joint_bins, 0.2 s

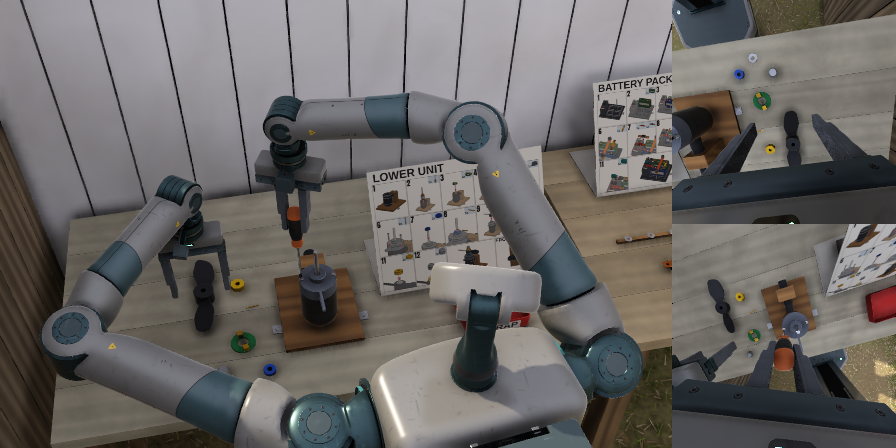R joints 132 -11 -118 67 -38 80 93, 570 162 1172, 0 0 -100, -51 -86 0, 29. L joints 102 57 -93 102 -82 96 -141, 590 374 1028, 0 0 -100, 9 100 0, 99. Torso joints 684. Camera -557 356 2287, 69 -17 -70, -27 -96 -3

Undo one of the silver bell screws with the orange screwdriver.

128 127 125 130 129 125 137 0 128 128 128 128 128 128 128 196 128
